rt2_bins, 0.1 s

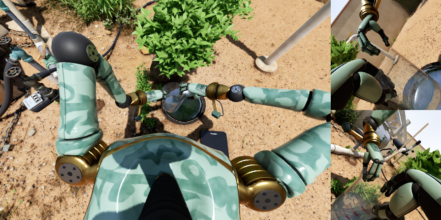R 359 -57 323, 13 32 -94, 38 86 35, 29, tips 13 18 104, 18 59 106, 3 60 106. L 359 48 271, 35 -30 -89, -39 82 -42, 0, tips 13 -30 104, 18 -42 104, 4 -43 106. Camera 109 6 766, 36 4 -93, 11 -99 0

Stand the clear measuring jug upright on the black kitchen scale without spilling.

0 128 129 118 131 129 126 194 128 129 128 128 125 128 128 126 128 128 128 128 128 128 128 255 128 128 128 128 128 128 128 128 128
